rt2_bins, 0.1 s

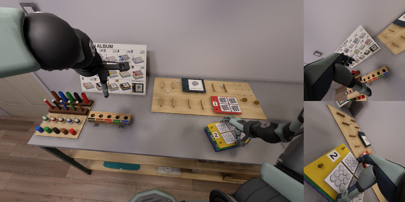R 343 -443 859, 0 -1 -100, 100 1 0, 81, tips 13 -20 98, 18 96 100, 4 98 101, -13 109 92. L 476 60 1153, 0 0 -100, -100 0 0, 81, tips 13 10 103, 18 -89 104, 3 -89 105, -11 -90 102. Base. Camera 128 -18 1458, 62 -13 -77, -21 -98 0

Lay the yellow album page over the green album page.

0 127 128 123 128 128 128 0 128 128 128 128 128 128 128 128 128 128 128 128 128 128 128 128 128 128 0 128 128 128 128 128 128 128 128 128 128 128 128 128 128 128
